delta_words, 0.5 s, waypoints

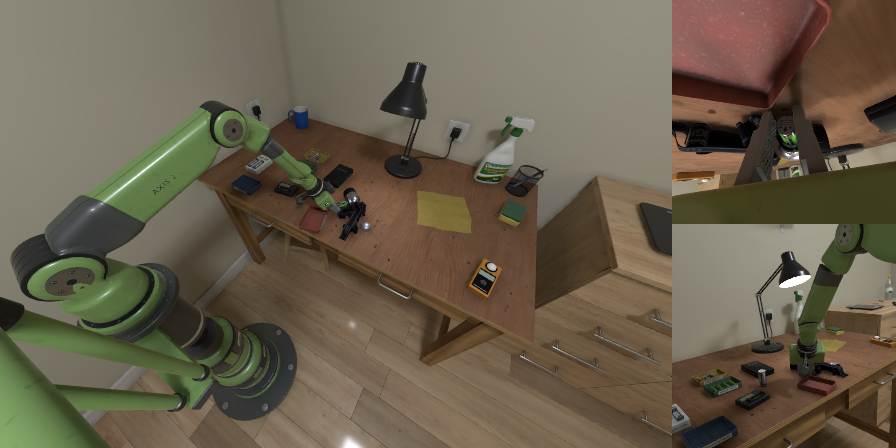R 2 624 591, 48 86 19, -36 0 93, 23. Camera 631, 0 77 64, 100 0 0

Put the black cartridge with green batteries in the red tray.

R left 6 near 3 tipleft 1 close 23
